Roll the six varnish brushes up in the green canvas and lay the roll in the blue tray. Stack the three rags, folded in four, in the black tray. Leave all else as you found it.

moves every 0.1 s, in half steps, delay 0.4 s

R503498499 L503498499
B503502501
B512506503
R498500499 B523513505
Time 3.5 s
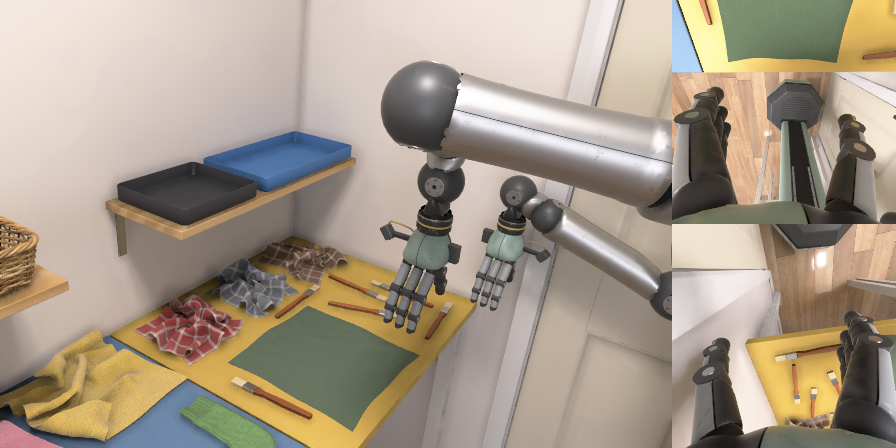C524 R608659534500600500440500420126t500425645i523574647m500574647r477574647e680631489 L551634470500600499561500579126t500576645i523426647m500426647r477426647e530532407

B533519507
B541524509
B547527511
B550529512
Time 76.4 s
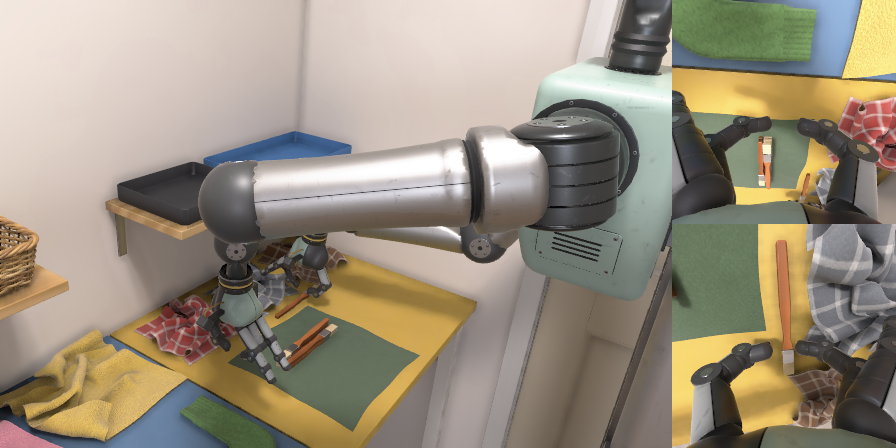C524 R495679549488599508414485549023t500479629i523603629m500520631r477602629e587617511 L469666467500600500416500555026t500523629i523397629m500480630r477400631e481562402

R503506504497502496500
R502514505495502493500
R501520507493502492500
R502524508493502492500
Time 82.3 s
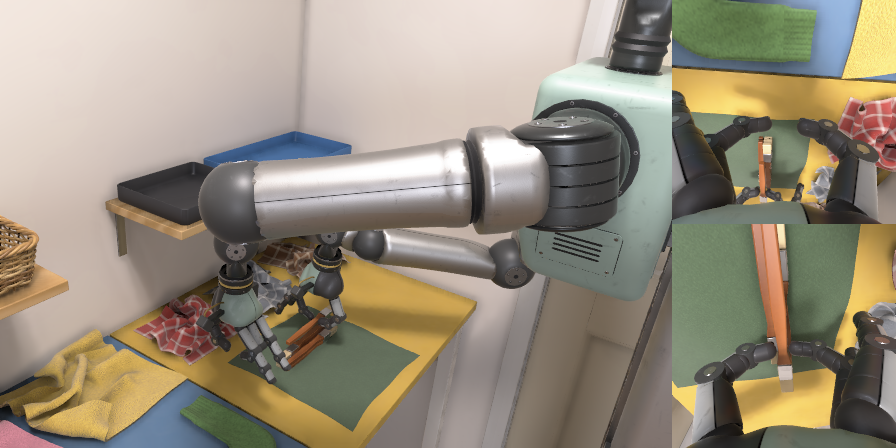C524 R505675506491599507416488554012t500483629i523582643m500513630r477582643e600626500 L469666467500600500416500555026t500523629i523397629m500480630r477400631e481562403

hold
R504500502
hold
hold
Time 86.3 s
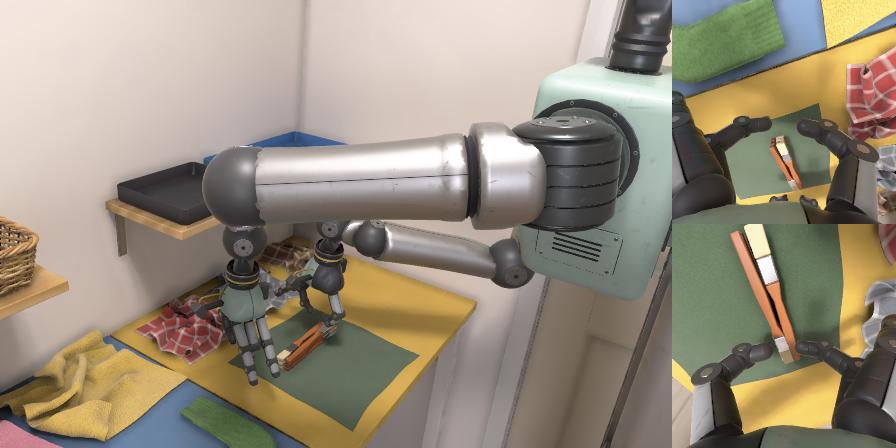C524 R505670510490599506434489574023t500479629i523602630m500519631r477601631e600625501 L469666472495600500447497585026t500523629i523397629m500480630r477400631e481559408

R504494522499532502500 L506500510499528502500
R504496522499532502500 L504498509499528502500
R504496522496532503500 L503496511500528504500
R502494522496534503500 L503498511500528504500
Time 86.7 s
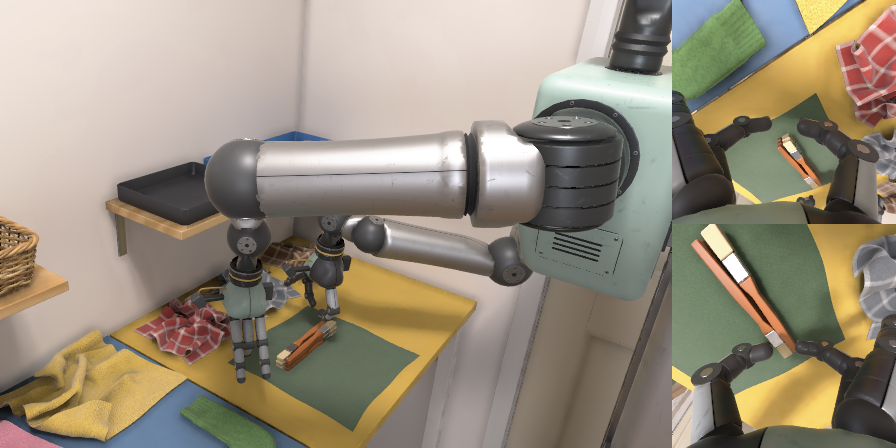C524 R505670515489599506455490589023t500479629i523602630m500519631r477601631e600625502 L470666475493600501467497594026t500523629i523397629m500480630r477400631e482558410

R503494520496534503500 L505498512500530504500
R504494522498532504500 L505498512501530503500
R504494522498532504500 L504498509499528502500
R502494522496532503500 L504498509498528504500
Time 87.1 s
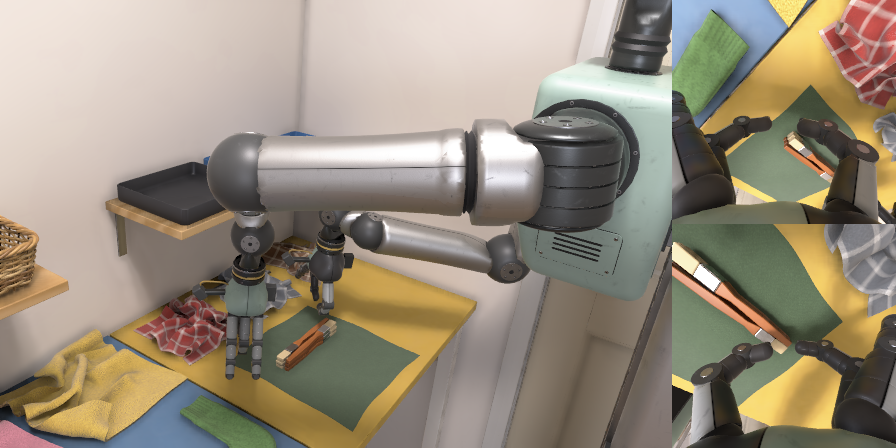C524 R505669520489599506479492597023t500479629i523602630m500519631r477601631e599624504 L470666477492600502488497599026t500523629i523397629m500480630r477400631e482557412

R502496522496532503500 L503498511500530504500
R503494520498532504500 L503498511501528503500
R504494522498532504500 L504498509499528502500
R504494522496534503500 L506498510498530504500
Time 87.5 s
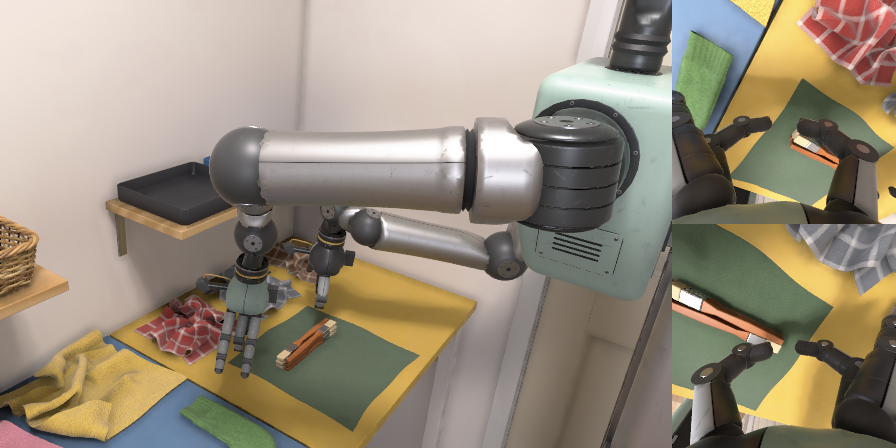C524 R506668525489599507504494600023t500479629i523602630m500519631r477601631e598624506 L470666479490599503511498599026t500523629i523397629m500480630r477400631e482555414

R504496522496532503500 L503498511500528504500
R503496520496532503500 L503498511501528503500
R503494520497530501500 L504498509501526503500
R502494517499526502500 L503498506498522504500
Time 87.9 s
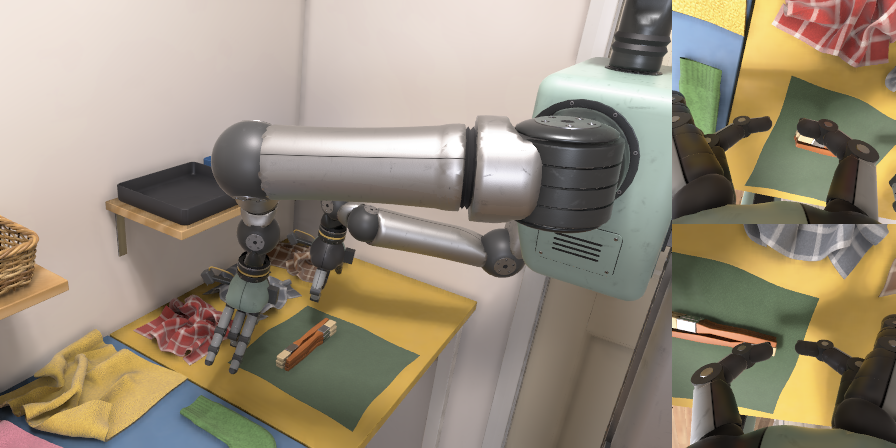C524 R506667529488599507529497596023t500479629i523602630m500519631r477601631e597623508 L471666482489599505533499594026t500523629i523397629m500480630r477400631e482554416

R502496513499520502500 L502498505499516502500
R502498508499512502500 L503498504500510500500
R503496504500506500500
R503498499500502500500
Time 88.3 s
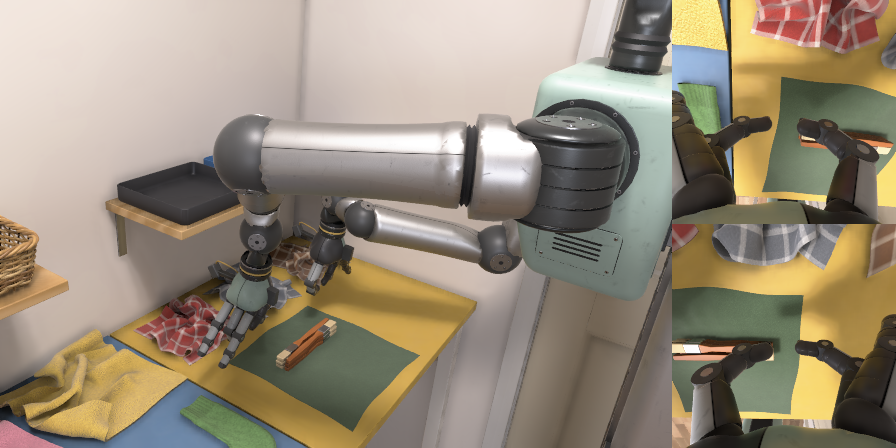C524 R506667534488599508549499587023t500479629i523602630m500519631r477601631e595622510 L471666484488599507551500586026t500523629i523397629m500480630r477400631e483553418

hold
hold
hold
hold
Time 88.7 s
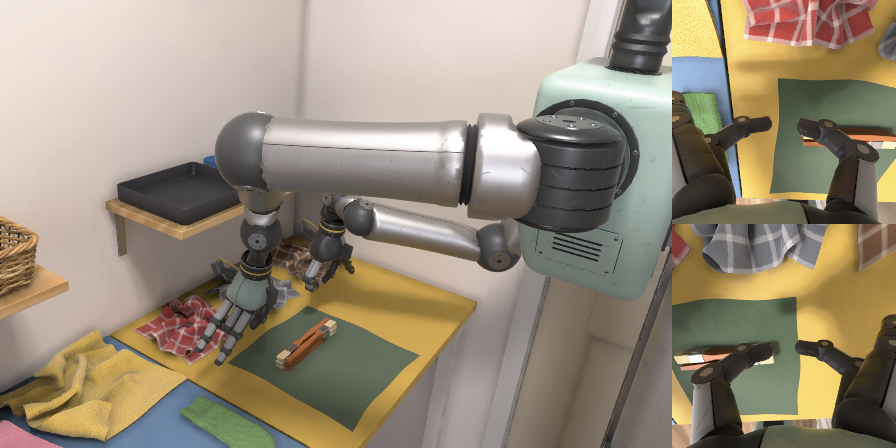C524 R506666535488599508555500584023t500479629i523602630m500519631r477601631e595622510 L471666485489599507555500584026t500523629i523397629m500480630r477400631e483552418

Rt500498503m500502502
Rt500487512m500513510
Rt500469518m500533517
Rt500456515m500543514
Rt500457506m500538506
Rt500472500m500527499
Rt500484497m500514498
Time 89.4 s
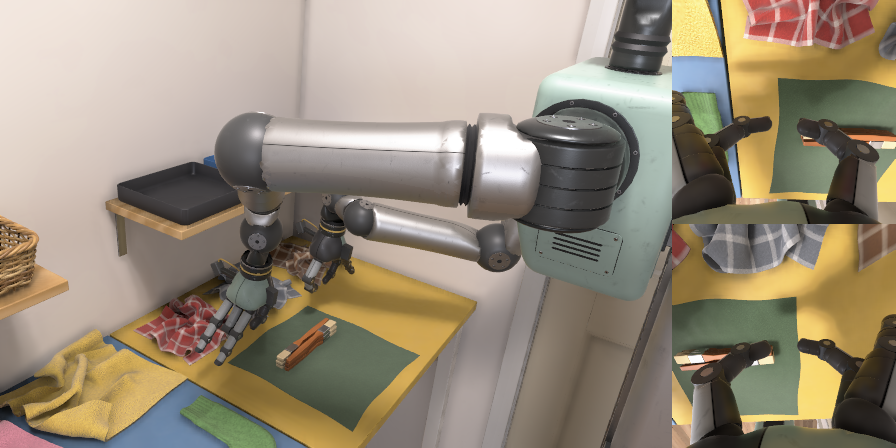C524 R506667535488599508554500584045t500469639i523602630m500532641r477601631e595622510 L471666485489599507554500584026t500523629i523397629m500480630r477400631e483552418

hold
hold
Lt500502503m500497503
Lt500512512m500486511
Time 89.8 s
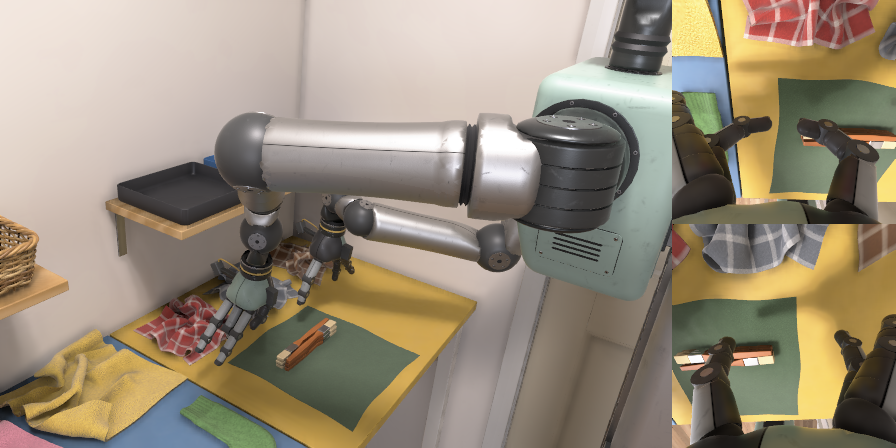C524 R506667535488599508554500584126t500428646i523602630m500572647r477601631e595622510 L471666485489599507554500584026t500523629i523397629m500480630r477400631e483552418

Lt500529518m500467517
Lt500542515m500459514
Lt500542506m500464506
Lt500526500m500475499
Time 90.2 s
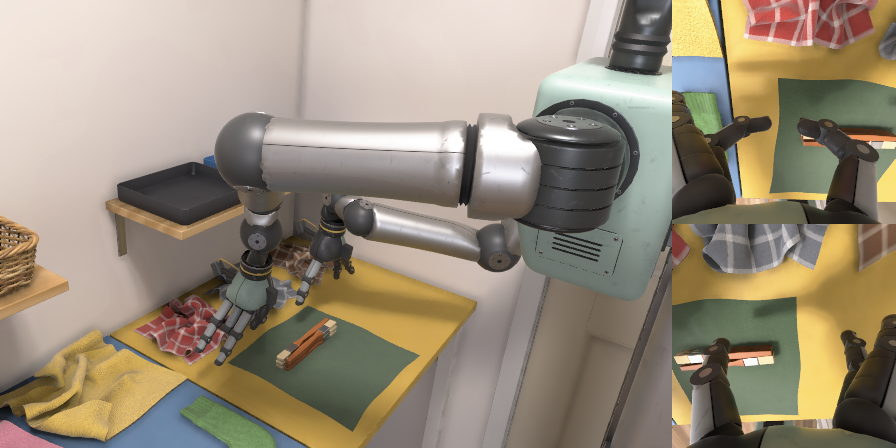C524 R506667535488599508554500584126t500425645i523602630m500574646r477601631e595622510 L471666485489599507554500584032t500526632i523397629m500476634r477400631e483552418

Lt500516497m500487498
hold
hold
Rt500502500m500499500r500502498 L502498501t500500499m500501500r500498498
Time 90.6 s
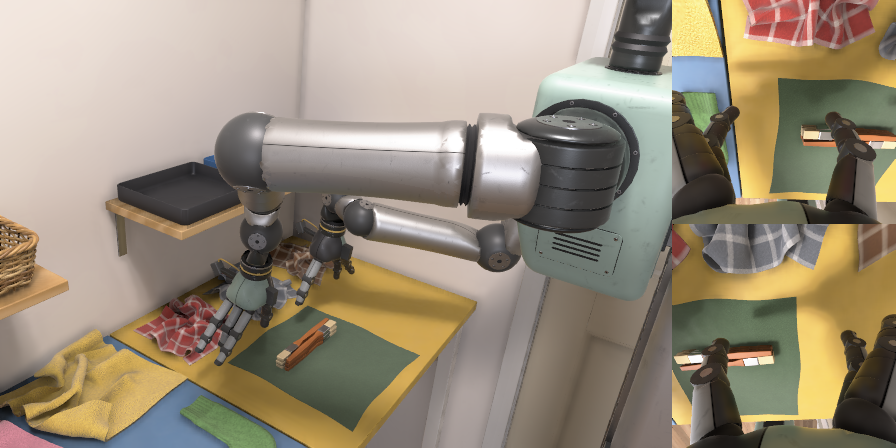C524 R506667535488599508554500584126t500424645i523602630m500574646r477601631e595622510 L471666485489599507554500584119t500569647i523397629m500433648r477400631e483552418

R500500500t500505500m500495500 L502500501t500495500m500505500
R499502502t500508500m500492500 L502502501t500492500m500509500
R497504501t500510500m500490500r500502498 L501504503t500490500m500510500
R497506501t500511500m500489500 L500506504t500489500m500511500r500497497
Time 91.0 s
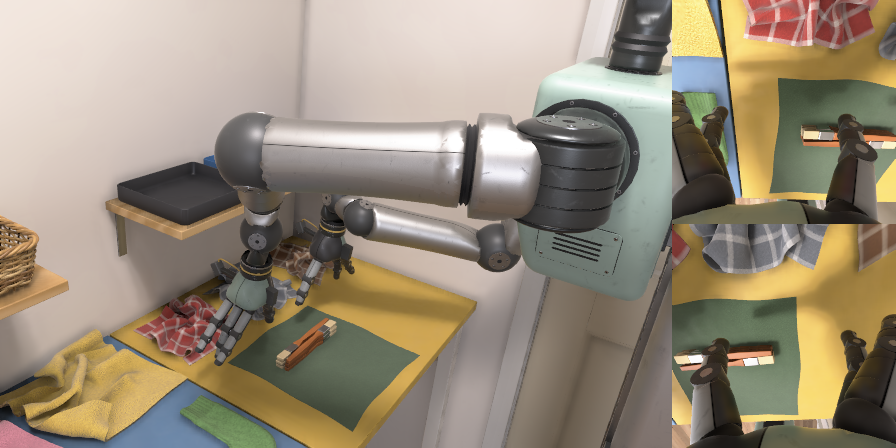C524 R506667535488599508554500584126t500425645i523602630m500574646r477601631e595622510 L471666485489599507554500584126t500575645i523397629m500427646r477400631e483552418

R499506502t500509500m500489500 L500506504t500491500m500511500
R499506502t500507500m500489500 L501506503t500493500m500511500
R497506501t500506500m500489500 L501506503t500494500m500511500
R497506501t500506500m500489500 L500506504t500494500m500511500
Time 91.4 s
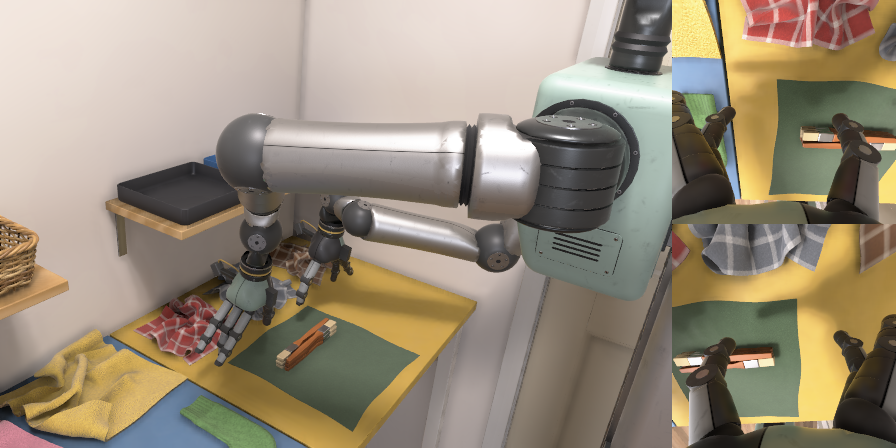C524 R505668535488599508555500584110t500435645i523602630m500563647r477600631e594622509 L471668485489599507554500584109t500565645i523397629m500438647r477401632e483553419

R497506501t500507500m500488500 L500506504t500493500m500512500
R497508501t500508500m500488500 L500506504t500492499m500512500
R497506501t500508500m500488500 L500506504t500491499m500512500
R499506502t500509500m500488500 L501506503t500491500m500512500
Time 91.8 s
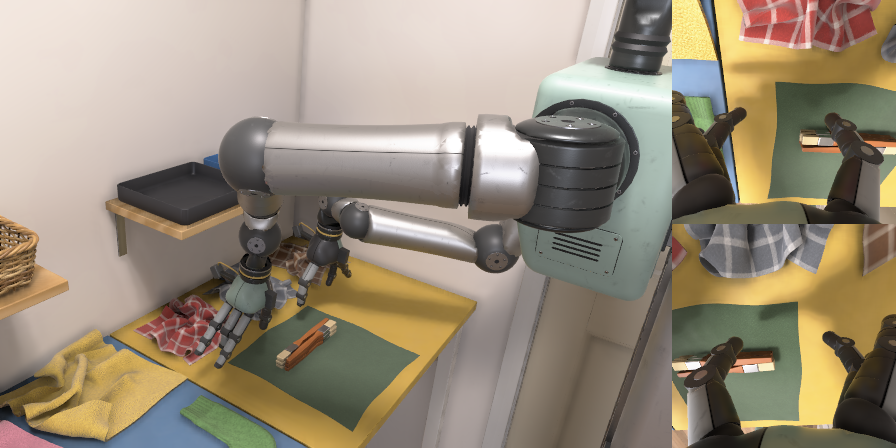C524 R504670536488599508555500584090t500443645i523602630m500550647r477600631e593621508 L470669486489599507554500584088t500557646i523397629m500451647r477401632e484555420

R499506502t500509500m500488500 L503506504t500491500m500512500
R497506501t500509500m500488500 L500506504t500491500m500512500
R497506501t500509500m500488500 L500506504t500491500m500511500
R498506504t500509500m500495500 L501506503t500491500m500505500
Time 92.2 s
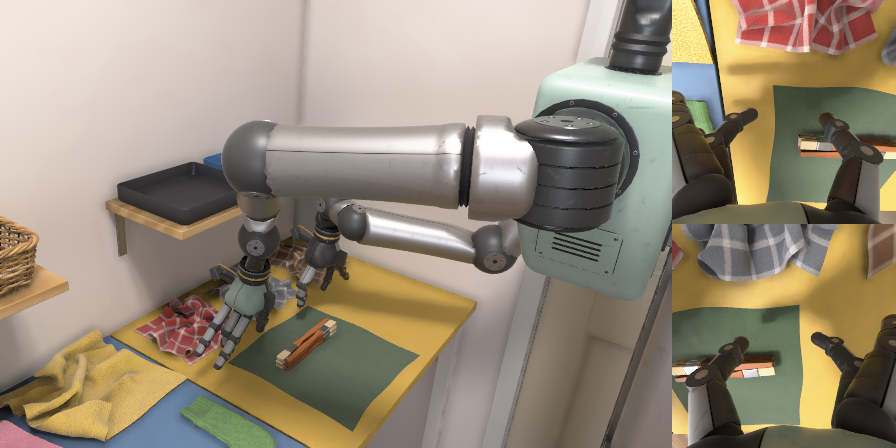C524 R503672536488599508554500584068t500451645i523602630m500536647r477600631e592621506 L470671487489599507554500584066t500549645i523397629m500465647r477401632e484556422

R498506504t500510500m500495500 L501506503t500489500m500504500
R497506501t500511500 L500506504t500488500
R497506501t500512500 L500508504t500488500
R497506501 L501508503t500498500m500502500
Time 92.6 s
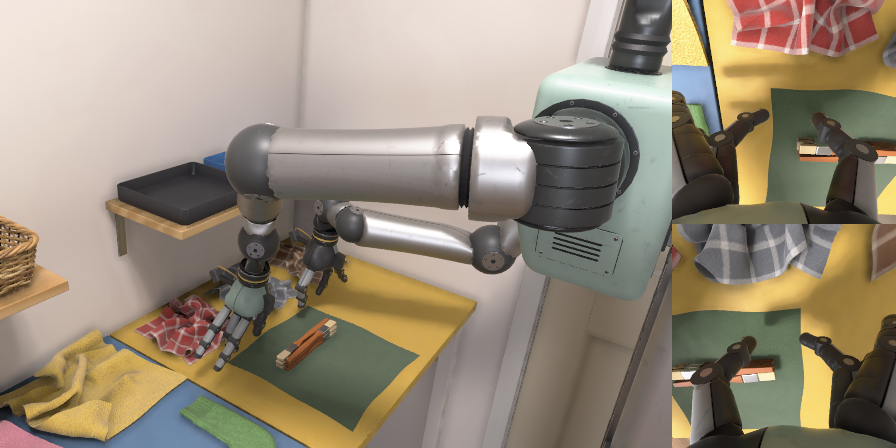C524 R502673537488599508554500584046t500460645i523602630m500523647r477600631e591621505 L470673489489599507554500584045t500539645i523397629m500477647r477401632e485557423

R497506501t500504498i500499501m500494498r500501499 L501506503t500497499i500503503m500507498r500498498
R499506502t500502499i500501499m500500499r500502498 L500504504t500498500i500501500m500500499r500496497
R499506502t500504500m500501500 L500506504t500494500m500499500
R497506501t500504500i500499500m500498500 L500506504t500495500i500499499
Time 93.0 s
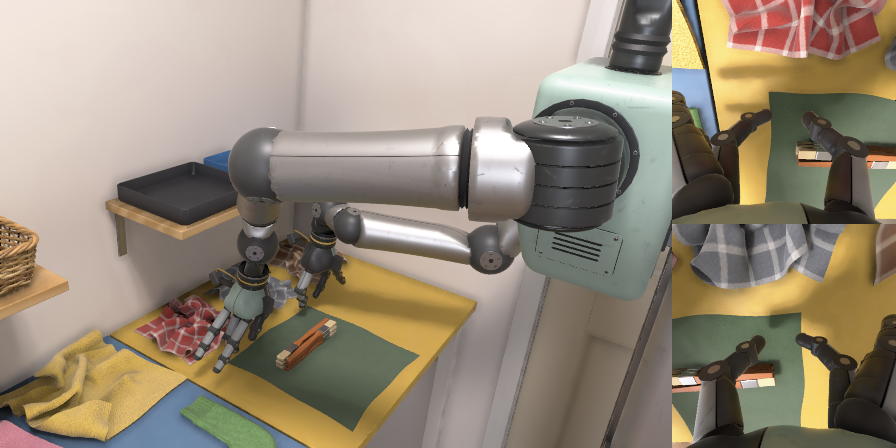C524 R501675537488599508554500584032t500472646i523602630m500521647r477600631e589620504 L469675489489599507554500584031t500528645i523397629m500479647r477401632e486559425

R497506501t500506499i500494505m500493498r500499501 L501506503t500499499m500501500
R497508501t500501500i500501500m500501500r500503497 L501506503t500496498i500498499m500506498r500502501
R497508501t500501500r500504496 L501506503t500498500i500497497m500499500r500500499
R499506502r500504496 L500506504i500498498r500499499
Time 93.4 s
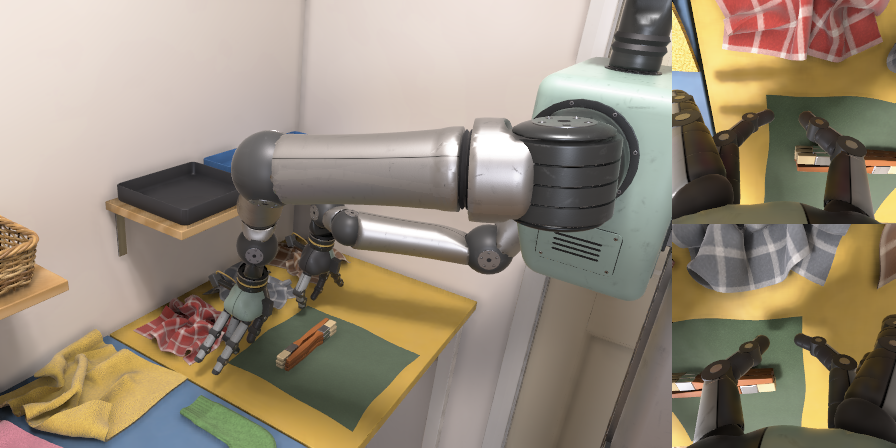C524 R500677538488599508555500584027t500475645i523602629m500520646r477599632e588620503 L469677491489599507554500584027t500525645i523401632m500480646r477398630e487560426

R499506502r500503498 L500506504
R499506502m500501501 L501506503
R500506500r500504496 L502508501
R501508498r500502498 L503508499
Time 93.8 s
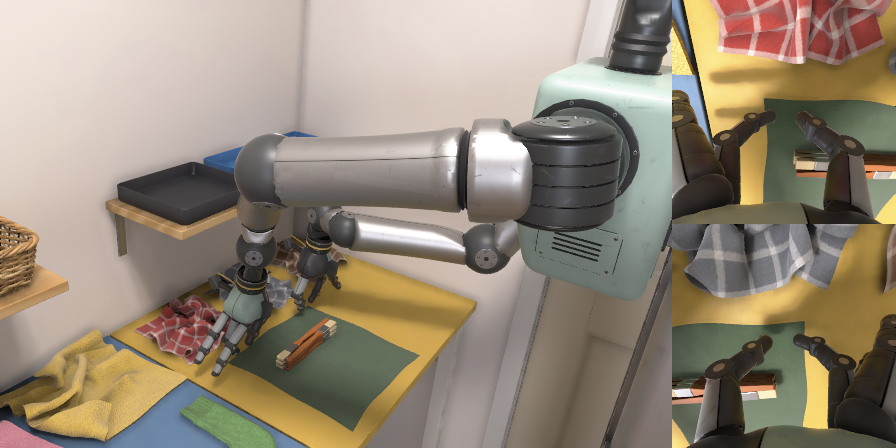C524 R499679538488599508555500584025t500477645i523602630m500520646r477599632e587619502 L468679491489599507554500584024t500523644i523398630m500481646r477399630e488562428

R503510499 L503508499
R503508499 L503508499
R503506499 L503508499
R503504499
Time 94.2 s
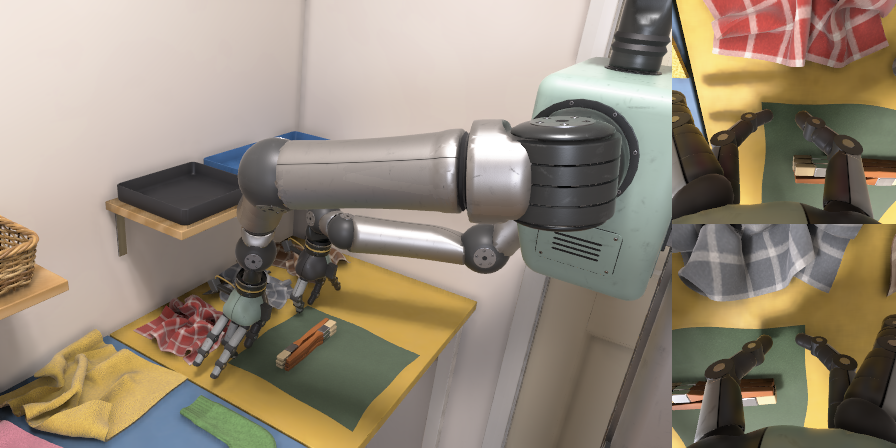C524 R499681538488599508555500584026t500477645i523602629m500521647r477602630e586619501 L468681492489599507554500584025t500522645i523398629m500479646r477397629e488563429

R502502501 L503502499
R503502499
hold
hold
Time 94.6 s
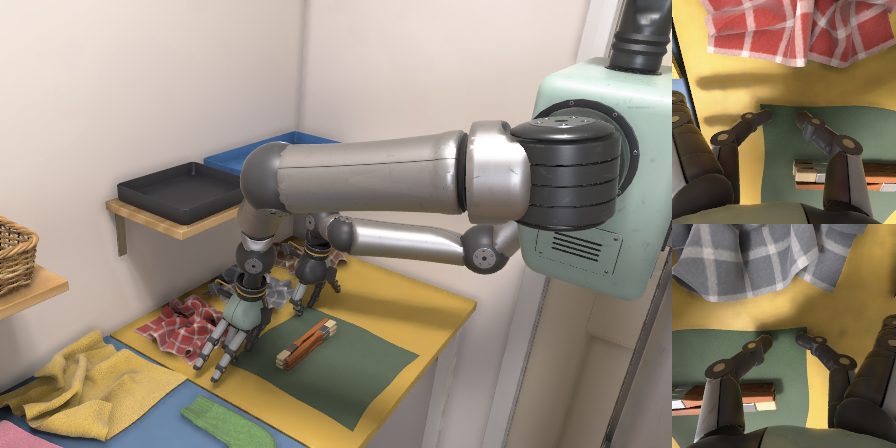C524 R499683538488599508554500584026t500477645i523602629m500521647r477602629e586619501 L468683492489599507554500584025t500522645i523398629m500479646r477397629e489564429

Lt500501500
hold
L499500497
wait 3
R501502498t500503500m500496500 L502502501t500497500m500503500
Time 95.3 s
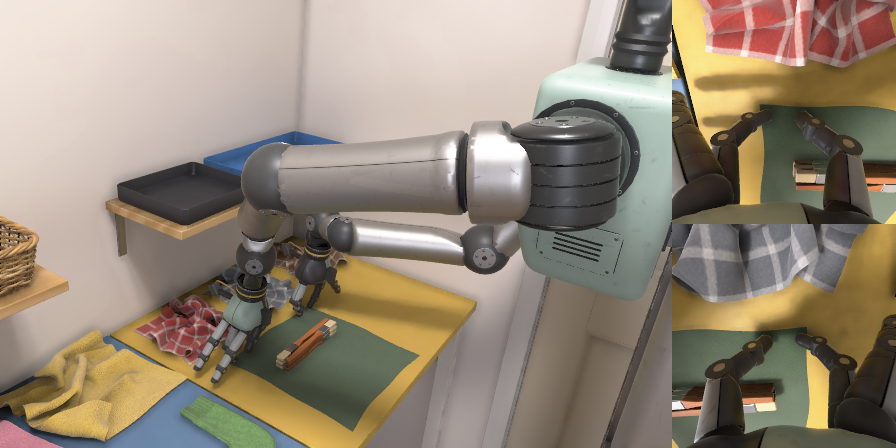C524 R499683538488599508554500584026t500478645i523602629m500521647r477602629e586619501 L468683492489599508554500584026t500523645i523398629m500479646r477397629e489565429

R500502496t500504500m500495500 L504502502t500496500m500504500
R500502496t500504500e499500502 L505502503t500496500
R500502496t500504500m500495500 L504504505t500496500m500504500
R500502496t500504500m500495500 L504502505t500496500m500504500
R498502495t500504500 L505502503t500496501
R498502495t500504500m500496500 L505502503t500496501m500504501
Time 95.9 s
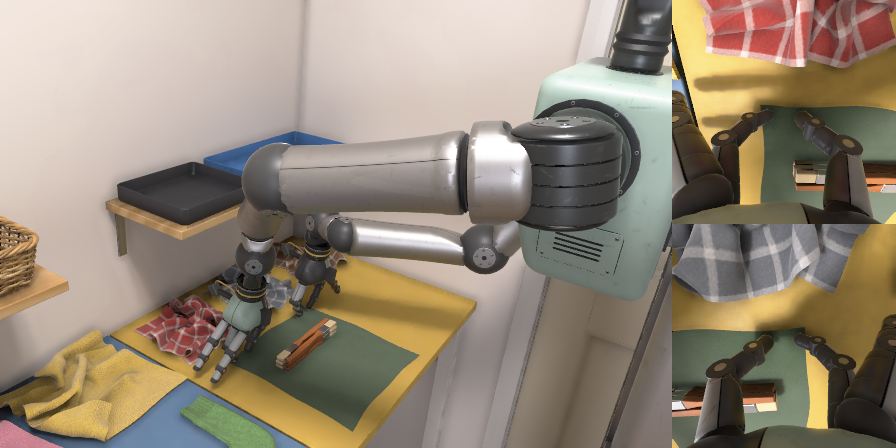C524 R498683538488599508554500584020t500480645i523602629m500518646r477602629e586619501 L468683492489599508554500584022t500521645i523398629m500482646r477397629e489565429

R500502496m500496500 L505502503t500496500m500504500
R502500496t500503501m500496501 L504504502t500496500m500504500
Rt500503501m500496501 Lt500495500m500505500
Rt500504500m500496500 Lm500505500
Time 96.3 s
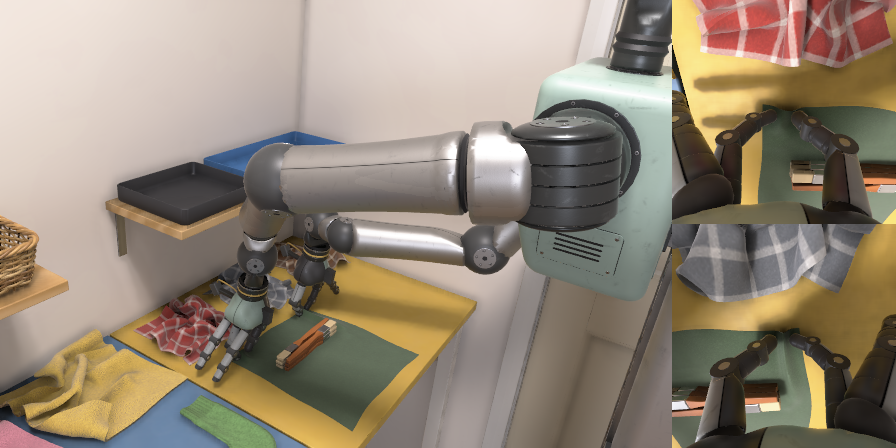C524 R498683537488599508554500584011t500484644i523602629m500513646r477602629e586619500 L469683493489599508554500584014t500517645i523398629m500485646r477397629e490565430

Rt500505500m500495500 Lt500496500m500505500
Rt500505500m500494500 Lt500495500m500505500
Rt500505500 Lt500495500m500505500
Rt500502499m500498499 L500504496499500502500t500495500m500505500
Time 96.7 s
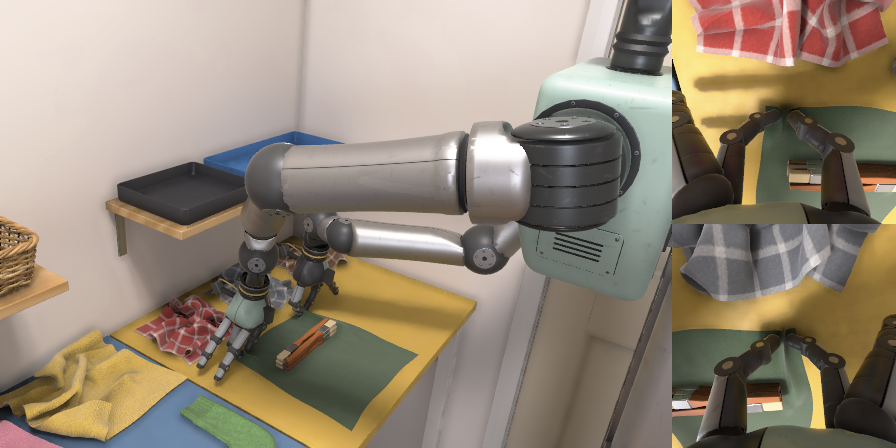C524 R497683536488599508554500584004t500487645i523602629m500509647r477602629e586619500 L469683494489599508554500584007t500513645i523398629m500489646r477397629e490565431

Rt500508496i500498502m500488494r500498502 Lt500494499m500506499
Rt500514493i500494505m500479489r500494505 Lt500497499m500503499
Rt500519491m500473485 Lt500491496i500502502m500512494r500502502
R503500499i500494505r500494505 L502502496t500485493i500506505m500521489r500506505
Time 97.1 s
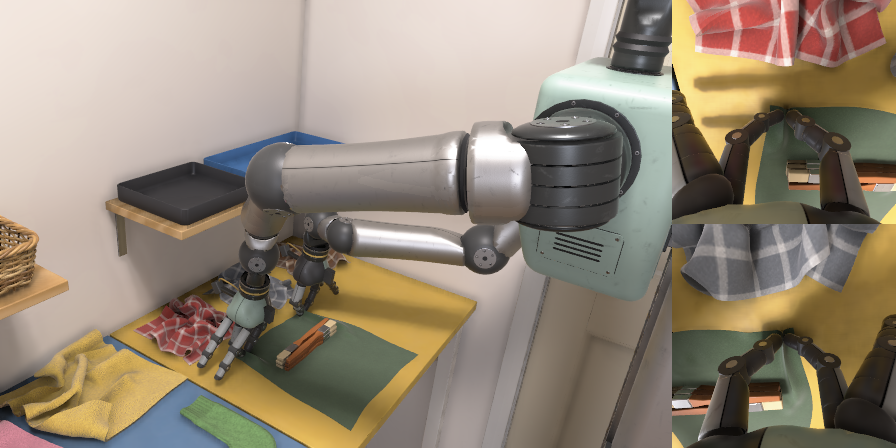C524 R497682536488599508554500584000t500489646i523602629m500507648r477602629e586619500 L469683494489599508554499584000t500511646i523398629m500493647r477397629e490565431

R503496499i500494505r500494505 L502498496499500502500t500481491m500526485
R504490497502500501500i500494505r500493505 L504490497501500503500i500506505r500506505
R505482498503500504500i500493505r500493505 L506484497503500504500i500506505r500506505
R508480498503500504500r500494504 L506480497503500504500t500486494i500506505m500520491r500506505
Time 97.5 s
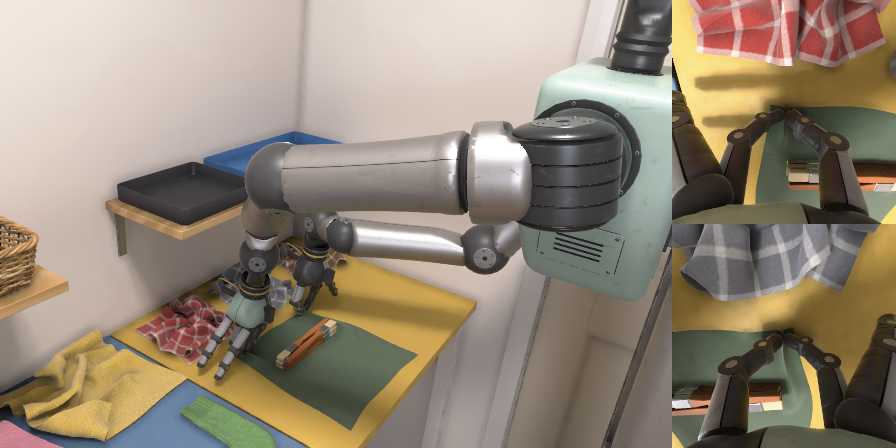C524 R497683536488599508554500584000t500489645i523597634m500506647r477598633e586619500 L469683494488599508555500584000t500511646i523398630m500493647r477398629e490565431

R509480496503500504500r500494504 L506478497503500504500t500490496i500507505m500514494r500507505
R509480496503500506500i500498501 L509478496503500506500r500507504e492480489
R512476495506500510500t500518491i500497501 L513476493506500510500r500504503
R516474491508500511500i500497502 L517472489508500511500i500503501r500505503
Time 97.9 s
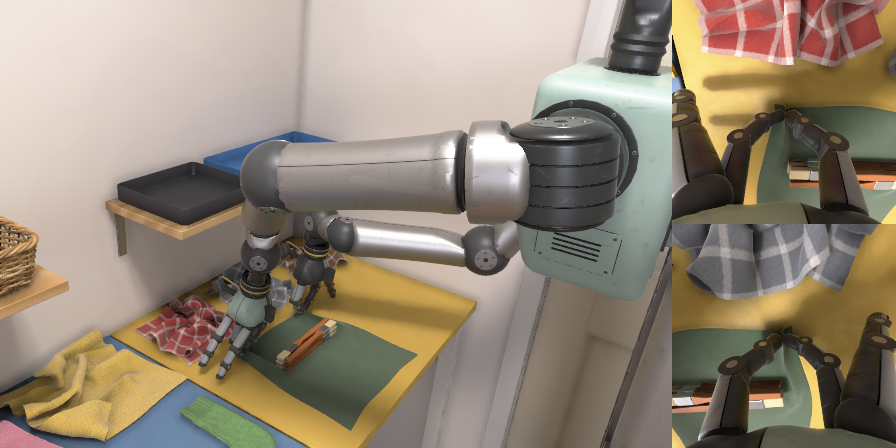C524 R498680536487599509554500584000t500489646i523591639m500505647r477590639e588620501 L470681493487599509554500584000t500510646i523405636m500494647r477405635e488563428

R519474490510500512500i500496502 L518472487510500512500i500503502r500506503
R515478492508500511500i500495503 L516478491508500511500i500504502r500502501
R511484492505500507500i500498501 L510484494505498507500i500505503r500502501
R505490496503500504500i500498501 L505490498i500503501r500503501
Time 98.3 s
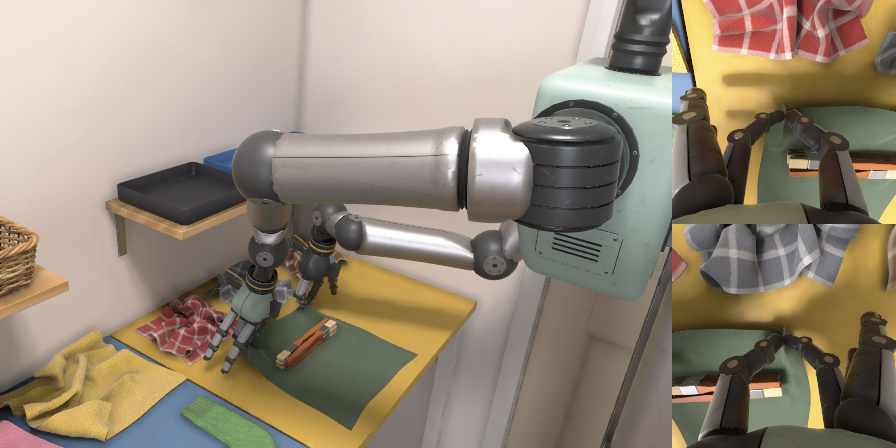C524 R500676535481597512554500584000t500490645i523587641m500506647r477585642e594623501 L472676493481597512555500584000t500511646i523411640m500494647r477411640e485558424

L503498499499500502500i500503501r500503501
Li500502501r500503501
Ri500498501 Li500504502r500504502
hold
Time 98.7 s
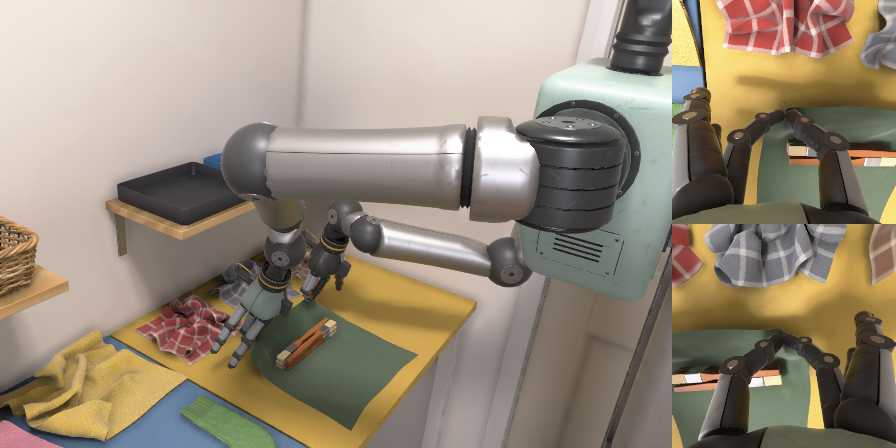C524 R502671533474595517554500584000t500491645i523583643m500506648r477585642e600625501 L474671491474595517554499584000t500511646i523416643m500494647r477415642e484556420

hold
hold
R502498501 Li500501500
hold
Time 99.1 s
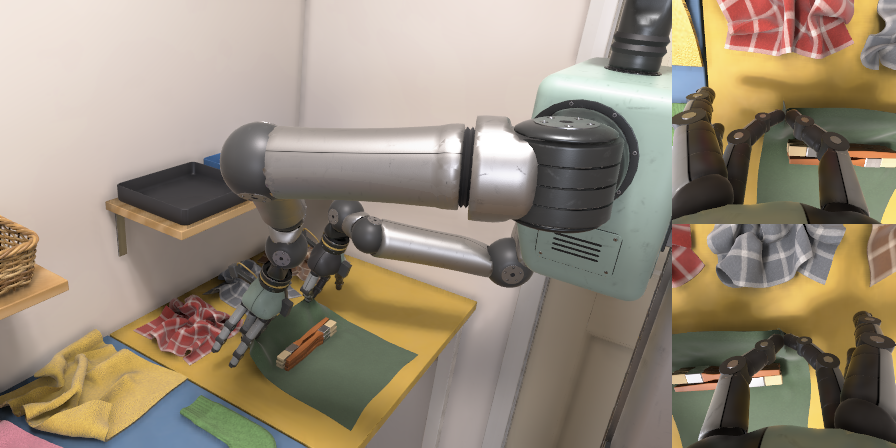C524 R502672533474595517554500584000t500491645i523582644m500506648r477585642e600625501 L474671491474595517554500584000t500511646i523419644m500494647r477420644e484556421

L503498499i500501500
hold
R504496497501500503500 L504496497502500501500
R508494498503500504500 L505494496503500504500
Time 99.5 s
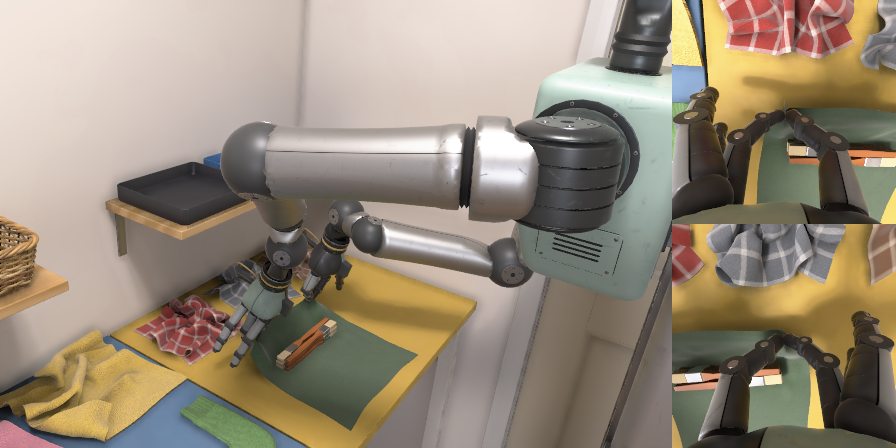C524 R502672533474595517554500584000t500491645i523581644m500506648r477585642e600625501 L474671491474595517554500584000t500511646i523422645m500494647r477422645e484556421

R514492496503500506500 L509492491503500506500
R520486492508500511500 L516488486506500510500
R524484488510500515500t500516492 L521484482509500514500
R527484487510500515500 L525482479510500515500
R527486487510500515500 L525484479511500517500
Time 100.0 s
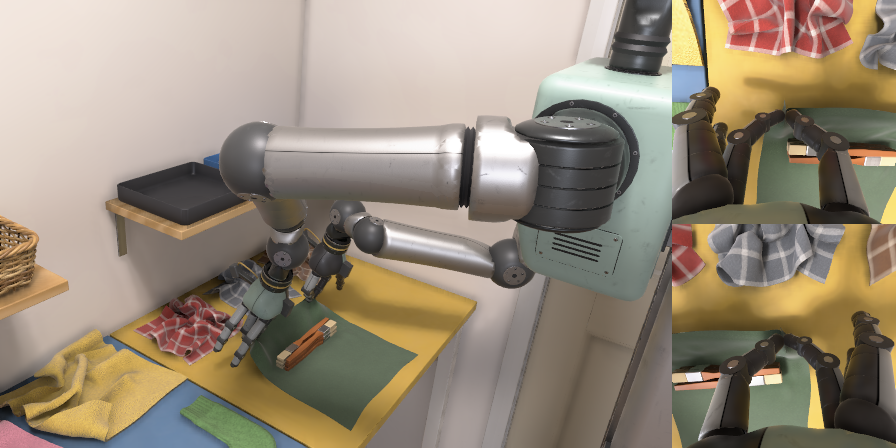C524 R503671533473594518554500584000t500491645i523581644m500506648r477585642e602626501 L474671490472594518554500584000t500511646i523423645m500494647r477422645e483555419

R527490487510500515500 L525488482511500517500
R528492485509500516500 L525492482509500516500
R529496484511500517500 L528496481509500516500
R530500482512502515500e557506478 L528498481511500517500e501526485
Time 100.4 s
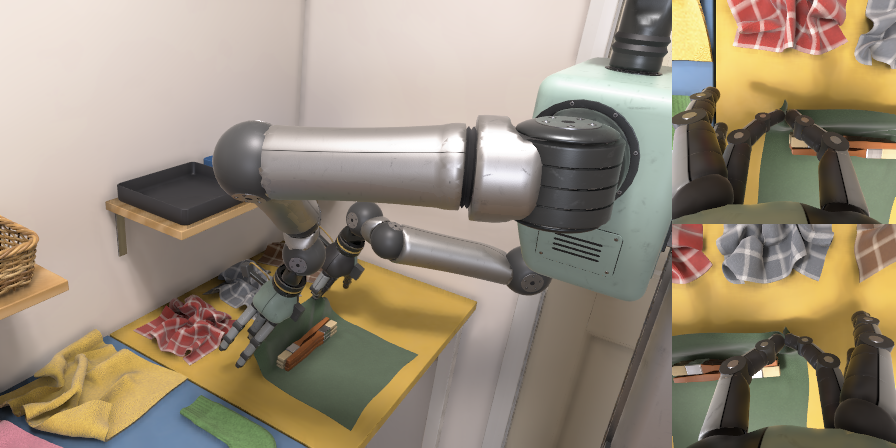C524 R508668531463590524554500584000t500492645i523581644m500506648r477585642e613629499 L479668487463590524554500584000t500511646i523423645m500493648r477422645e482555415

R529504484510502515500e553502485 L528504481510500515500t500489495m500516492e502538479
R526508485510500515500e552500478 L525508482509498514500t500487494m500518491
R525512486510500512500 L525512484509500514500t500486493m500520489
R525516486510500512500 L524518485509500514500t500484493m500523488
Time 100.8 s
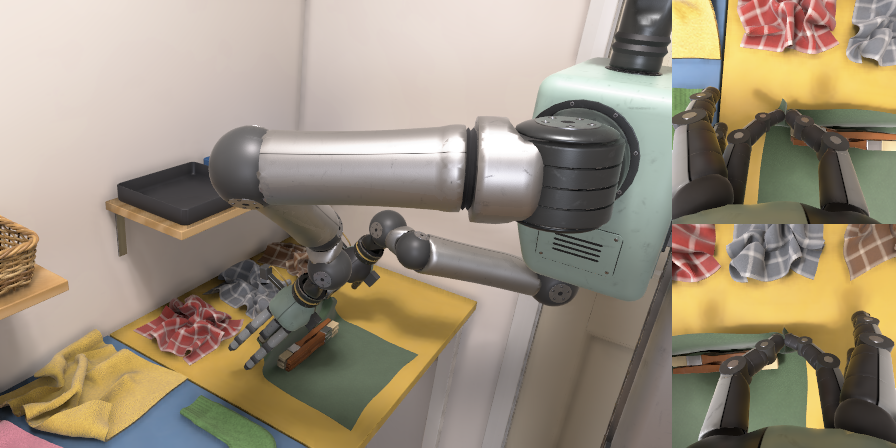C524 R513666527452582531554500584000t500492645i523581644m500506648r477585642e625631494 L484666483452582531555500584000t500511646i523423645m500494648r477422645e482558412

R523520487509500514500 L523520487507500513500t500482491m500525486
R522522489507500513500 L521522486507500513500m500526485
R518526491508500511500 L518524487508500511500
R515528492508500511500 L515526490508500511500
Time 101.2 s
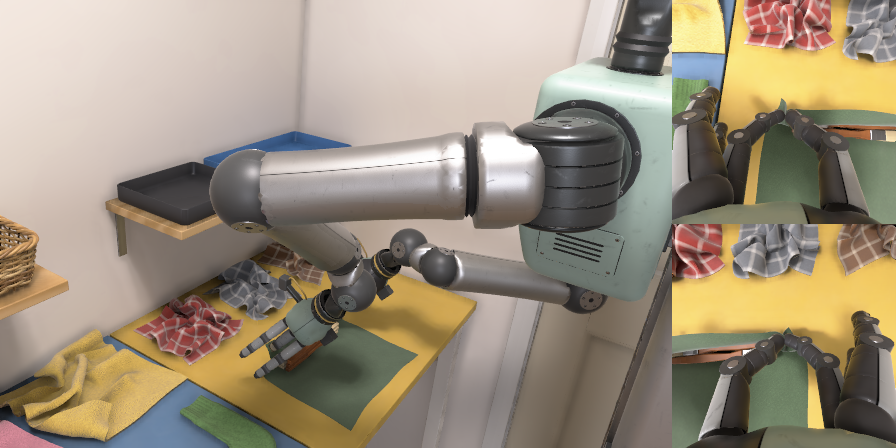C524 R518668524444575536555500584000t500492645i523581644m500506648r477585642e637631489 L489668479444574536555500584000t500511646i523423645m500494647r477422645e483563412

R513528493506500510500 L511526492506500510500
R511528497505500507500 L509526496504500509500
R507522499506500506500 L506520497503500506500
R504516500504500505500 L504512497503500504500e506512506
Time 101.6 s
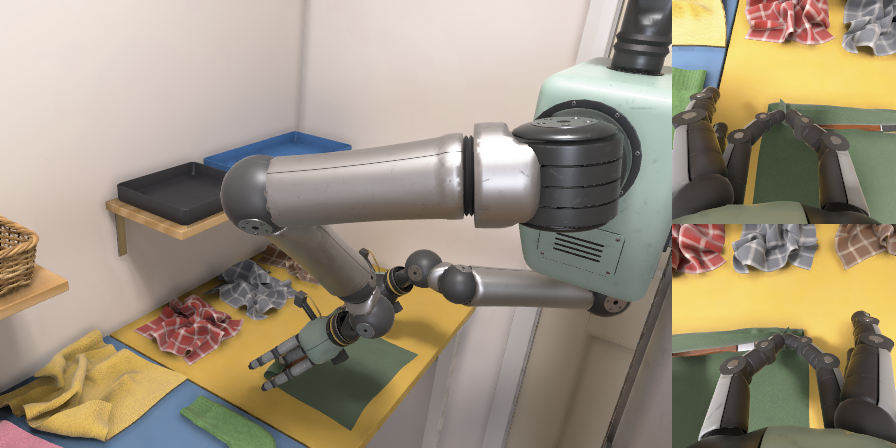C524 R522673521438567540555500584000t500492645i523581644m500506648r477585642e645630487 L493673477438567540554500584000t500511646i523423645m500494647r477422645e486566420

R504510500 L502508496e504510497
hold
hold
hold
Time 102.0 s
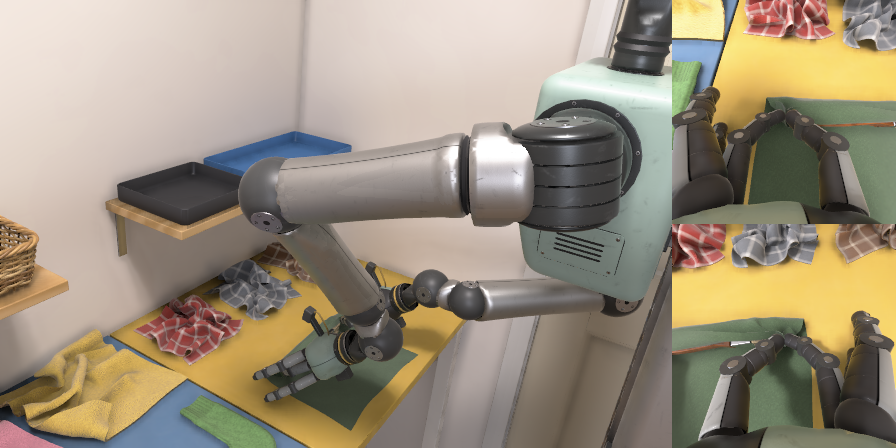C524 R523678520434562543554500584000t500492645i523581644m500506648r477585642e648629487 L494678477434562543555500584000t500511646i523423645m500494647r477422645e489569426

hold
hold
hold
hold
